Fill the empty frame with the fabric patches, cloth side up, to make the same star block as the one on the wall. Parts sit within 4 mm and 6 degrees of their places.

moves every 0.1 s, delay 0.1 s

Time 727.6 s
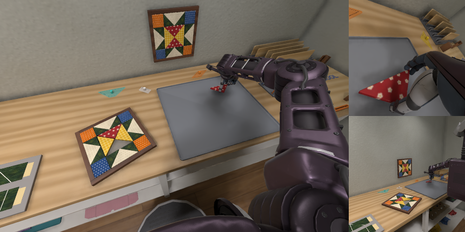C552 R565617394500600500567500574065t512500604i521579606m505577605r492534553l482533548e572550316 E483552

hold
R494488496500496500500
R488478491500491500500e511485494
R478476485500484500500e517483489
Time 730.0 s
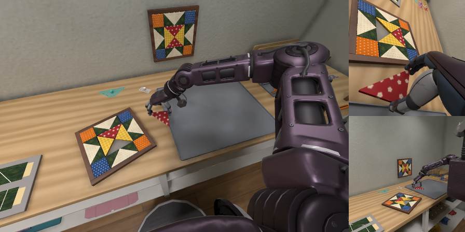C552 R481606338500600500400500502065t513501604i520579605m505577605r492534552l482533547e564542319 E483552

R456500470500465500500t499504500m501499500e455515512
R455499470500465500500e448513510
R455500470500466501500e446513506
R456503470500465501500e441513502
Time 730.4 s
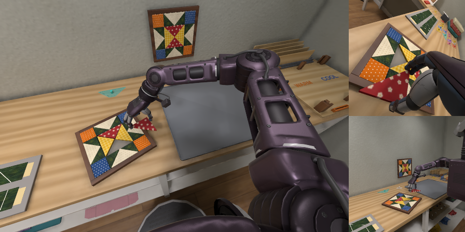C552 R464607326501600500411500454065t513501604i520579605m505577605r492534552l482533547e545548324 E483552

R457506470500466500500
R460510472500469500500
R465514476500473500500
R474518482501480500500
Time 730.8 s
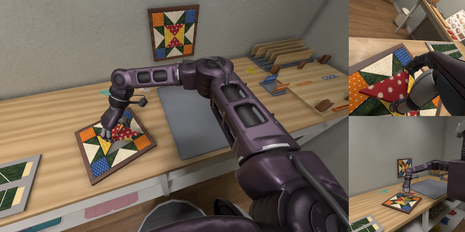C552 R447608315500600499442500419065t512501604i520579605m505577605r492534552l482533547e522553323 E483552

R483518488501487501500
R492512494501493501500
hold
R500500499
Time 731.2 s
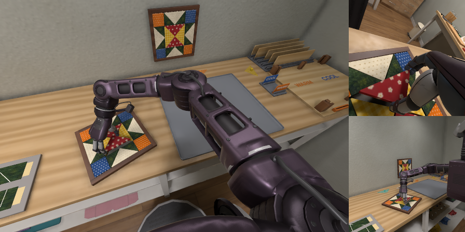C552 R439615310500600500461500408065t512501604i520579605m505577605r492534552l482533547e509559319 E483552

hold
hold
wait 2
R501500499
hold
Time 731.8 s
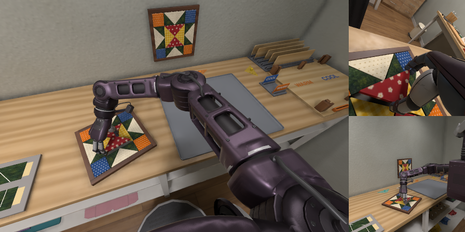C552 R439615309499600500461500408065t512501604i520579605m505577605r492534552l482533547e509559319 E483552

hold
hold
R499505500500500499500
R499509500500499499500e495503497
R499511499e496504497
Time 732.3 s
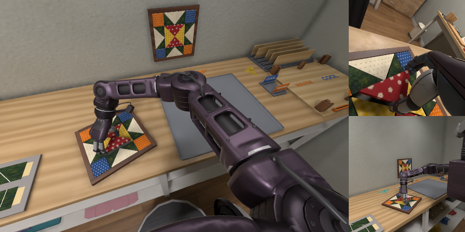C552 R439616310500600500461500408065t512501604i520579605m505577605r492534552l482533547e509560319 E483552

R500509499t500503501i500498500e499504498
Rt500501500i500499500m500499500e499502500
Rt500499500i500501500m500501500
Rt500497500i500504500m500504500
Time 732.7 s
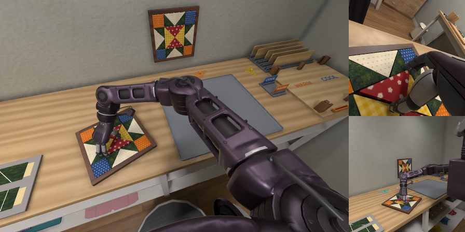C552 R439620310500600500462500408065t512500604i520579605m505577605r492534552l482533547e508562318 E483552

Rt500495500i499503501m500506500
Rt500495500i499506500m501507500r500500501l500500501
Ri500501500r500500502
Rt500499500m501505500
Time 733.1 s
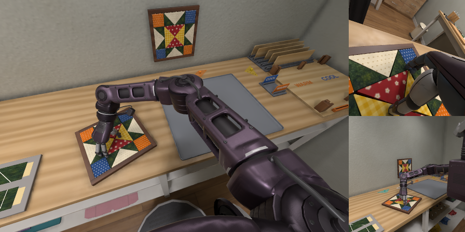C552 R439620310500600500462500408075t512495604i520584606m505582605r492534553l482533548e508561318 E483552

Rm500502500r500500502l500500501
Rm500499500l500500501
R500496499t501499500i500502500m500501500
R500490499
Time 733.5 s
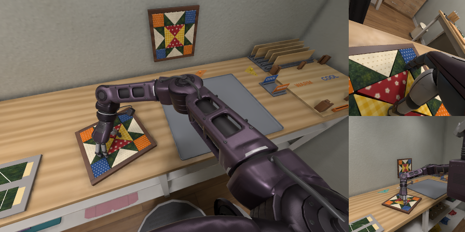C552 R439619310500600500462500408077t512494604i520584606m505585605r492534555l482533549e508561318 E483552

R502481501m500501500l501500501
R507472504500501500500
R515468508500503500500
R523468513500505500500
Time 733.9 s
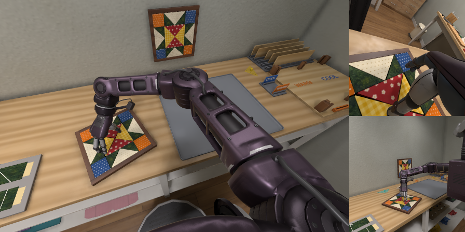C552 R441611311500600500461500408080t513493604i520586605m505586605r492534555l482533550e510557320 E483552

R531472518500506500500
R537475522499507500500
R540480524499508500500
R541483525500508499500
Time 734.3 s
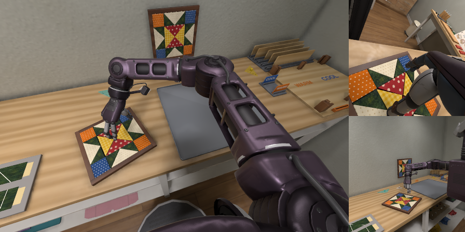C552 R454600319500600500452500412080t513493604i520586606m505586605r492534555l482533550e524551324 E483552

R541487525500508499500
R541490524500508499500
R540494524500508500500
R541497524500508500500
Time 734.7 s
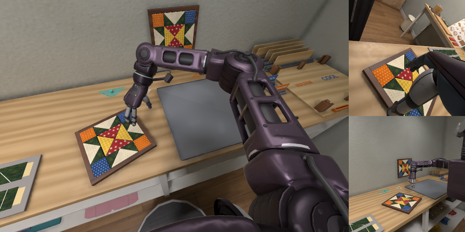C552 R471595330500600500442500418080t513493604i520586606m505586605r492534555l482533550e540549324 E483552

R538499523500507500500
R534500520500506499500
R527500516500505499500
R519499511500504499500
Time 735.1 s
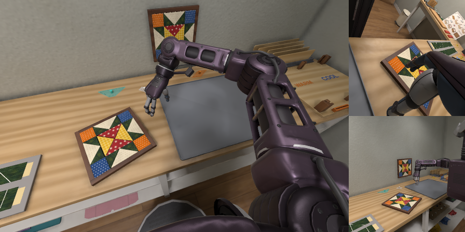C552 R486595339500600499435499424080t513493604i520586606m505586605r492534555l482533550e552550323 E483552

R511499506
R504500502500501500500
hold
R499500499
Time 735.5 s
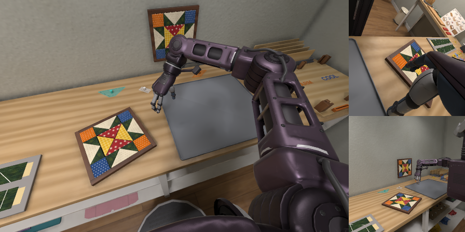C552 R490595342500600499433499426080t513493604i520586606m505586605r492534555l482533550e556548322 E483552

hold
hold
Re501496499
hold
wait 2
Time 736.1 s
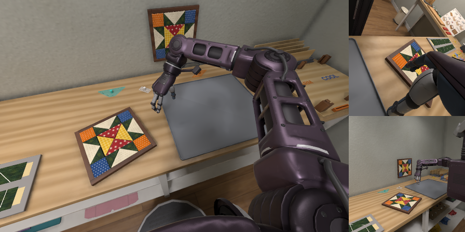C552 R490594342500600499433499426080t513493604i520586606m505586605r492534555l482533550e556547322 E483552

hold
hold
hold
hold
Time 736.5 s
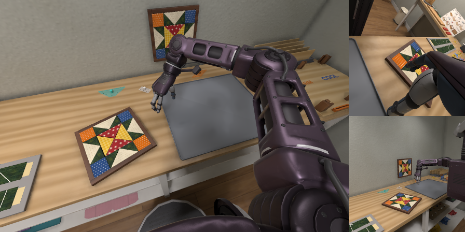C552 R490594342500600499433499426080t513493604i520586606m505586605r492534555l482533550e556547322 E483552

hold
hold
hold
hold
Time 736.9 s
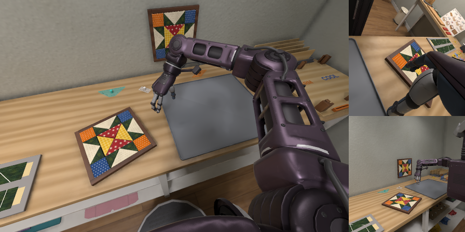C552 R490594342500600499433499426080t513493604i520586606m505586605r492534555l482533550e556547322 E483552

done
